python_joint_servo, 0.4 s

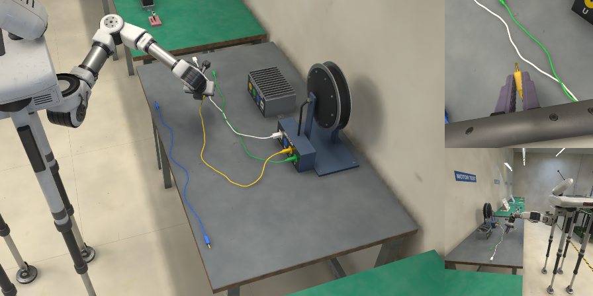R joints -51 111 97 116 108 94 -120, 760 69 83, 36 53 -77, 82 -57 0, 11. Torso joints 533. Base. Camera 249 -1373 1222, 27 67 -69, 92 -38 -1
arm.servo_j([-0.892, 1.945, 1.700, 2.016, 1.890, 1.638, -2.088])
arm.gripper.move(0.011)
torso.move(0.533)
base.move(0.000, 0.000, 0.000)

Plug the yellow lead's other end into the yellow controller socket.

arm.servo_j([-0.961, 1.872, 1.650, 1.918, 2.010, 1.450, -1.698])
arm.gripper.move(0.000)
